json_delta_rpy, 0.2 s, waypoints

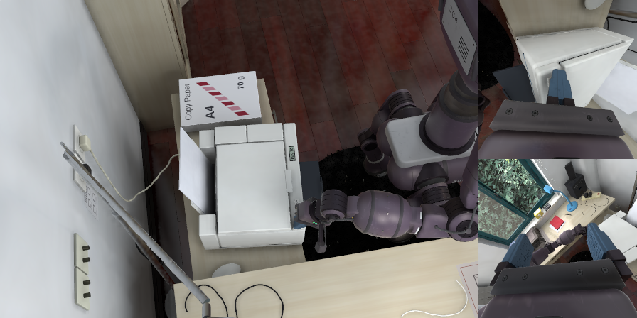R 476 23 833, 35 88 -33, 80 -46 -38, 94. L 658 313 178, 52 -13 -84, 81 -23 54, 0. Camera 822 846 1658, -1 -47 -88, -98 16 -7

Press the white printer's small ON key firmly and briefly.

{"right": {"position": {"x": 1.3, "y": 0.6, "z": -0.4}}, "left": {"position": {"x": -0.6, "y": -0.7, "z": 13.1}, "rotation": {"roll": 0.1, "pitch": 0.7, "yaw": 0.0}, "grip": 0.16}}
